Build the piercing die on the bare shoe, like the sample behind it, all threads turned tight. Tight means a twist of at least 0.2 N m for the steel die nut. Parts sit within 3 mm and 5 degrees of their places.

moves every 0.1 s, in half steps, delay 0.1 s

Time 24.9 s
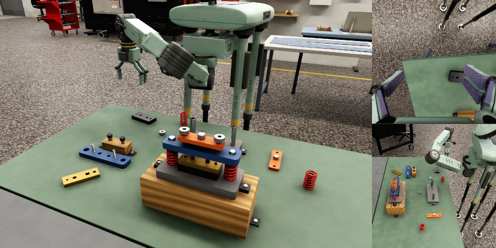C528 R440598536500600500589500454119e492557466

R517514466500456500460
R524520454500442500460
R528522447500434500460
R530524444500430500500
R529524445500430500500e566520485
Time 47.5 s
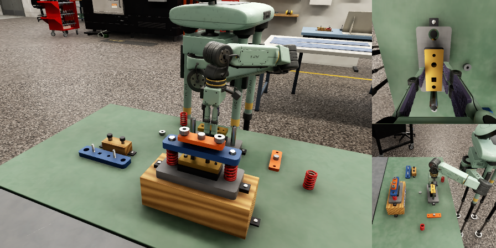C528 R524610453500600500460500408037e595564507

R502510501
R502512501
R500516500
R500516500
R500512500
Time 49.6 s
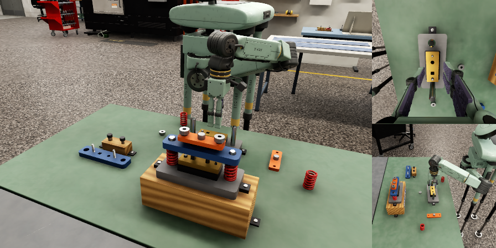C528 R528600450500600500460500408042e594562507

R569486441
R578500434
R581502432
R582508430
R580514431
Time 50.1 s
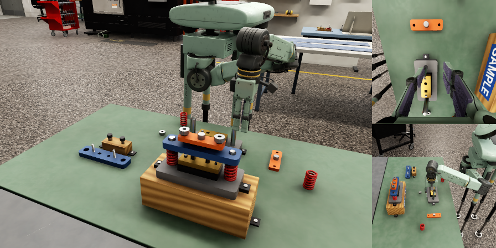C528 R547597434499600501460500408042e594563506

R580518431e493504484
R581520432e487492483
R581518432
R581518429
R581520429
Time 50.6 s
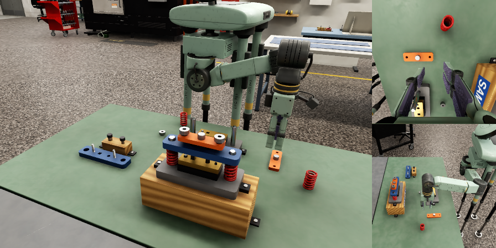C528 R568601416499600501460501408042e592564500

R579520432498498499500
R572518440
R557518450
R536522466
R520524482
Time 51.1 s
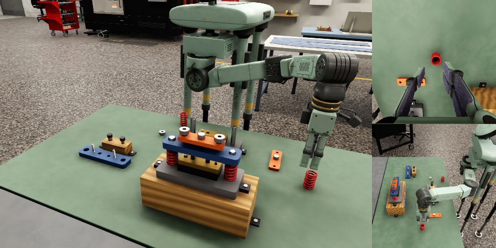C528 R586606401499600501461500408042e585568488

R508520493
R501510498
hold
hold
hold
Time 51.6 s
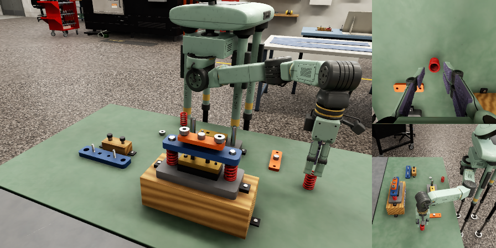C528 R588610399500600500461500408042e584570487

R499510497
R499520497
R499532497
R500534500
R500526500
R500516500
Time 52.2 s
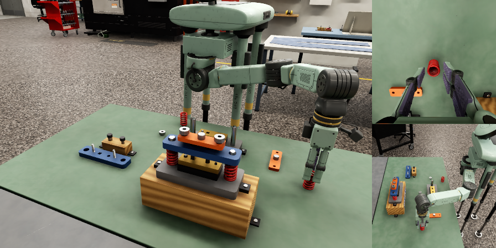C528 R588615399500600500461500408042e585572487

hold
R500502500
R500500500500500500478
hold
hold
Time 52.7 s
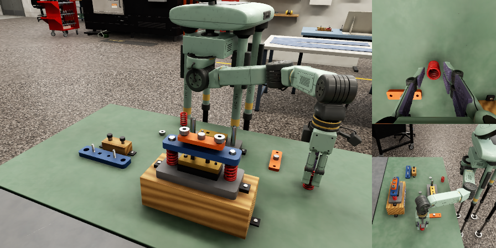C528 R588617399500600500461500408042e586573487

hold
hold
hold
hold
hold
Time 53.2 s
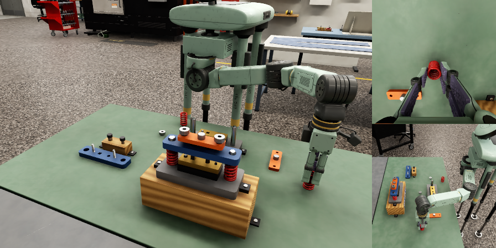C528 R588617399500600500461500408028e586573487

hold
hold
R500486500
R495472504
R480462518
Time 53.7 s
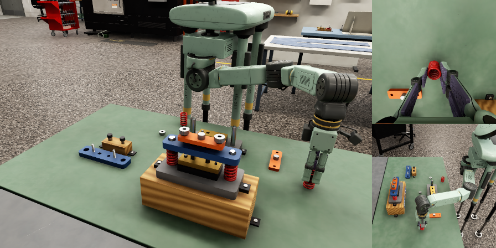C528 R588616399500600500461500408028e586573487

R464458537498500499500
R446454557
R433452567500500500500
R427454573
R425452577
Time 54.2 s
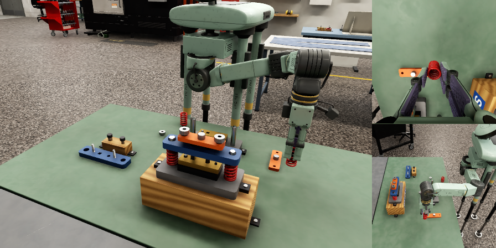C528 R573603414501600498461499408028e592565500

R427452578502500501500
R426452575
R426456575503500499500e506480529
R422458578501500498500e506488522
R424470574e508502514
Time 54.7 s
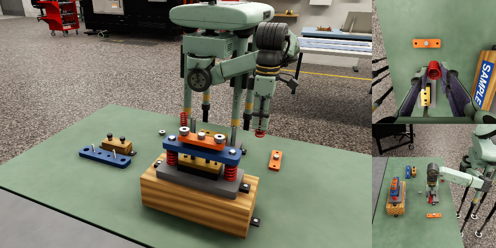C528 R555592432502600498461499408028e593558508

R431482571e506502510
R447498555
R464508537
R480514518
R493514505
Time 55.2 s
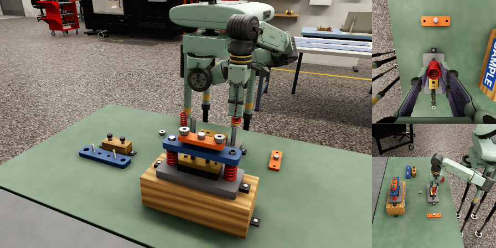C528 R541590446503600498461500408028e595558512

R500510500
hold
hold
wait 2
R500504500
R500510500
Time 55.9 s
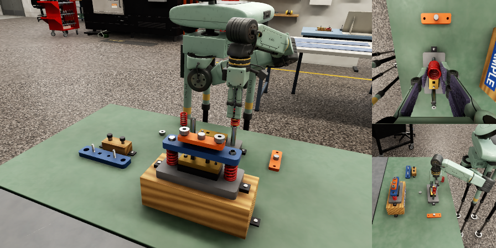C528 R541592446502600499461500408028e595559512

R500516500
R500520500
R500530500
R500542500497500501500
R500550500
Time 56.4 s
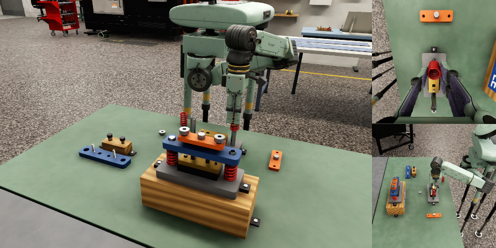C528 R541598446502600499461500408028e596561512

R500552500
R500548500
R500542500
R500530500
R500518500
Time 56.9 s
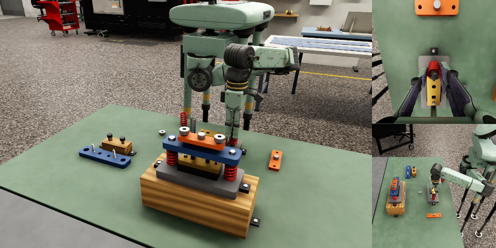C528 R541611446502600498461499408028e599567513

hold
hold
R500502500501500498512
hold
hold
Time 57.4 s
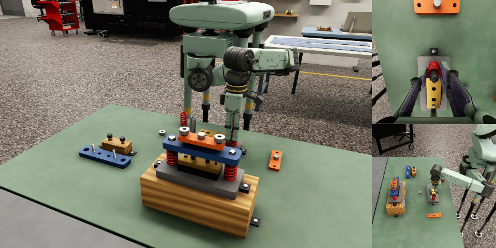C528 R541612446502600498461499408031e599568513

hold
hold
hold
R500486500
R500470500
R500446500e494484499
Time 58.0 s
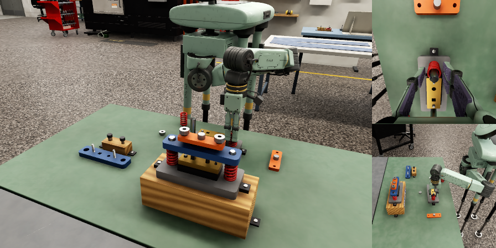C528 R541611446503600498461499408040e599567513

R500430500
R500438500
R499458502
R500482500
R500494500
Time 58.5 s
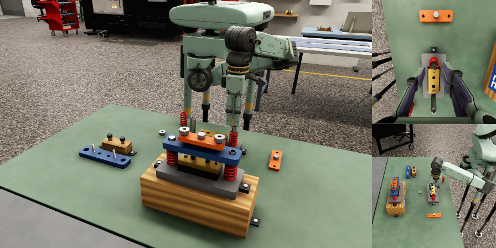C528 R541597446503600498461499408040e597561513

hold
hold
hold
B495495494
B486486483
B477477472
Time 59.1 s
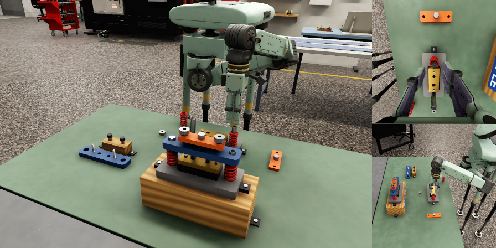C528 R540596447502600498460499408040e596561513

B471470463
B468467460
B469468462
B473473467
B481481476
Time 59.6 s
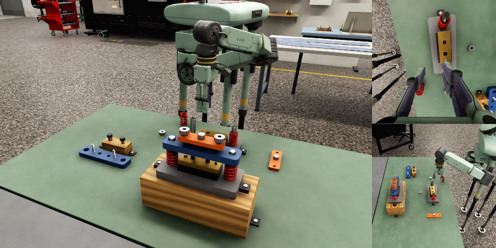C528 R516596470502600498449499414040e580561528

B491491488
hold
hold
hold
hold
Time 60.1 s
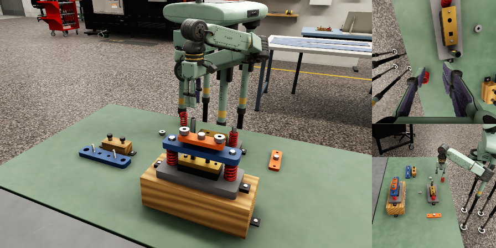C528 R508596478502600497445499416040e575561533

hold
R495506509500498500503
R488512521502494501500
R477522540502488501500
R468532555501484503500
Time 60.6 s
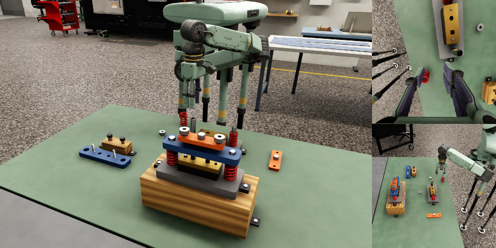C528 R507598481502600498448499415043e575561534

R464538562502482504500
R466538559502482504500
R475534539503488502500
R488530521502494501500
R496522507502498501500
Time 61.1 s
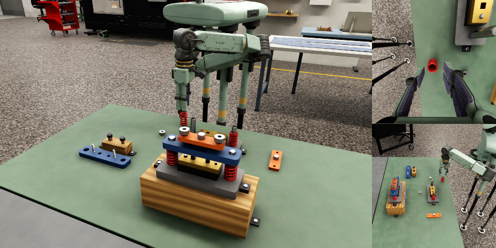C528 R499606494500600499459500409043e577560537

R499512502
hold
hold
hold
hold
R500510500
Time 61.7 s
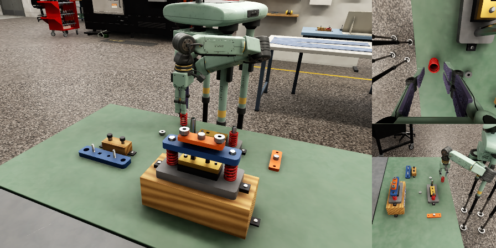C528 R498610495500600500460500408043e577562537

R500520500
R502530501
R502532501
R500526500
R500516500
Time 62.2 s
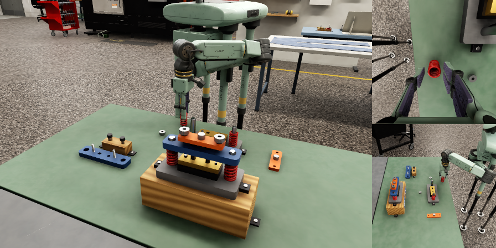C528 R498616495500600500460500408043e578564536

R500508500
hold
hold
R500500500500500500477
hold
hold
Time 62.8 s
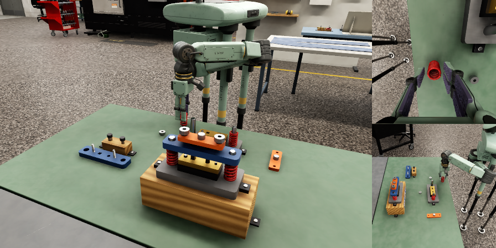C528 R498617495500600500460500408041e578565536

hold
hold
hold
hold
hold
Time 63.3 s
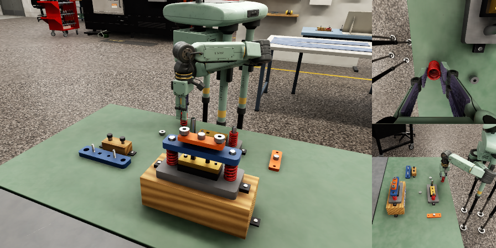C528 R498617495500600500460500408028e578565536

hold
hold
R500486500e499502497
R500472496
R505452480
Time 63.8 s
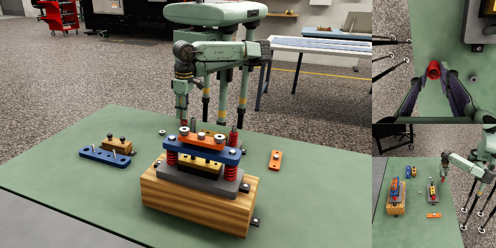C528 R498615495500600500460500408028e578565536

R510436462
R512422447
R515418435
R517420427e471486467
R520430422e469494459
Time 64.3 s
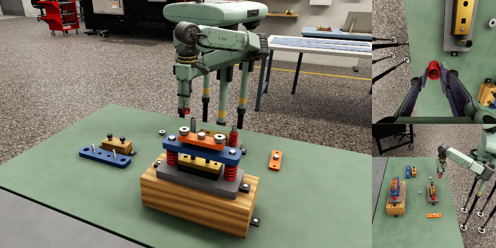C528 R502595480500600501460500408028e572558531

R521454417
R519478416
R517500431
R512512456
R506516478
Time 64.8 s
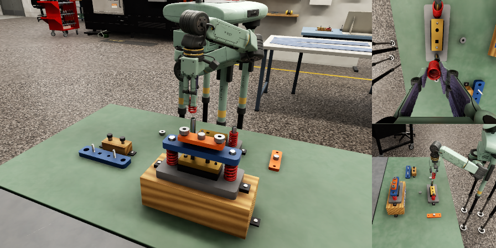C528 R506589462500600501460501408028e566558524

R501514494
R500510500
hold
hold
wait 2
R500504500
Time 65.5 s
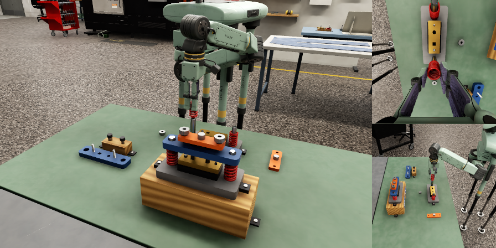C528 R507591461500600500460500408028e566559523

R500510500
R501516498500498500500
R500520500
R500530500
R500542500
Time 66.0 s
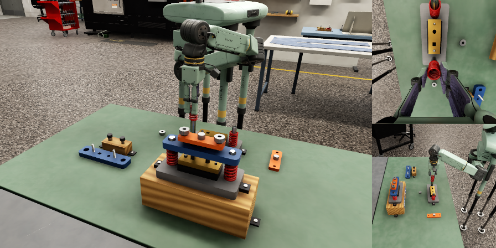C528 R507596461500600500461500408028e567561523

R500550500
R500552500
R500548500
R500542500
R500530500
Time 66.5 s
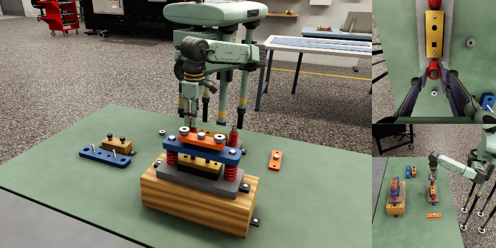C528 R507608461500600500461500408028e570566523

R500518500
R500506500
hold
hold
R500500500500500500512
hold
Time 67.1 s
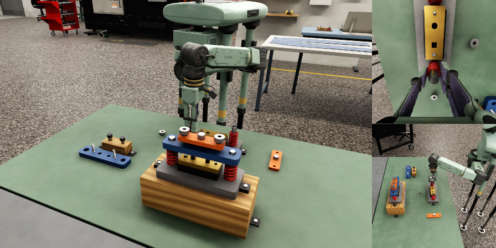C528 R507612461500600500461500408028e570568523

hold
hold
hold
hold
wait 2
R500486500
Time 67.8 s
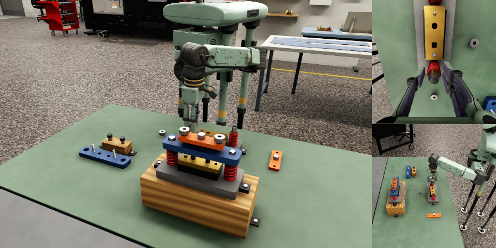C528 R507612461500600500461500408040e570568523

R500470500
R498446499e490484497
R492434498500500500512e482474494
R474442489e471470483
R451462481
